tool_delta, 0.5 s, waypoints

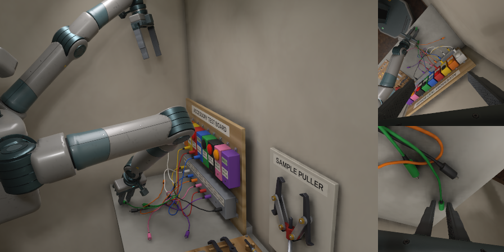R -327 694 1261, -35 80 48, -80 0 -60, 25. L -162 86 1395, 22 97 -6, 28 0 96, 128. Base. Camera 1572, -2 28 96, 100 6 0

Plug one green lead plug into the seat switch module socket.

R500500500499500499475 L500500500 B500500500
